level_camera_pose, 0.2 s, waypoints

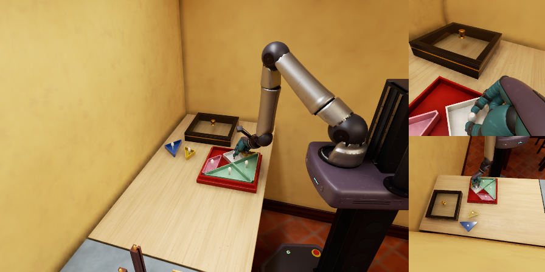R 142 769 1088, -52 85 8, 16 0 99, 6, tips 16 31 125, 16 59 126, 7 45 63, -10 42 56, -22 41 51. Base. Camera 834, -1 52 85, 100 2 0
R536692522448585508516500599006t500500500i500500500m500500500r500500500l500500500 B500500500

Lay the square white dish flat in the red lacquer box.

R536692522449585508516500599019t500490499i499512499m500500502r500499502l501499501
